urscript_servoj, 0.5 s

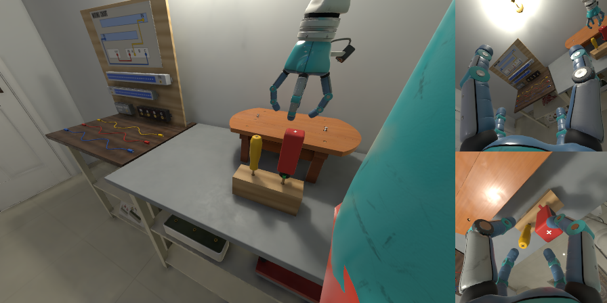R joints 22 123 -37 144 95 -57 -61, 249 -428 268, 8 -6 -100, -24 97 -8, 62, tips 0 -38 123, 38 0 123, 0 38 123, -38 0 123. L joints 38 55 22 94 -58 83 -120, 450 348 578, 34 -94 -7, -94 -34 5, 126, tips 0 73 123, 73 0 123, 0 -73 123, -73 0 123. Torso joints 550. Base. Head -49 31. Camera 135 -67 367, 56 -64 -52, -75 -66 0
servoj([0.3854, 2.1514, -0.6427, 2.5063, 1.6598, -0.9940, -1.0601]) # right
rq_move(130) # right
set_thumb([0.000, -0.038, 0.123]) # right
set_index([0.038, 0.000, 0.123]) # right
set_middle([0.000, 0.038, 0.123]) # right
set_ring([-0.038, 0.000, 0.123]) # right
servoj([0.6552, 0.9653, 0.3841, 1.6444, -1.0108, 1.4411, -2.0866]) # left
rq_move(0) # left
set_thumb([0.000, 0.073, 0.123]) # left
set_index([0.073, 0.000, 0.123]) # left
set_middle([0.000, -0.073, 0.123]) # left
set_ring([-0.073, 0.000, 0.123]) # left
set_torso([0.550])
set_base([0.000, 0.000, 0.0000])
set_head([-0.8491, 0.5496])

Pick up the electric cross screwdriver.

servoj([-0.1885, 2.5586, -0.3374, 2.5117, 2.0096, -0.5169, -1.3032]) # right
set_thumb([0.000, -0.037, 0.123]) # right
set_middle([0.000, 0.037, 0.123]) # right
set_ring([-0.037, 0.000, 0.123]) # right
servoj([0.6569, 0.9663, 0.3821, 1.6538, -1.0127, 1.4356, -2.0792]) # left
set_base([0.000, 0.000, 0.0001])
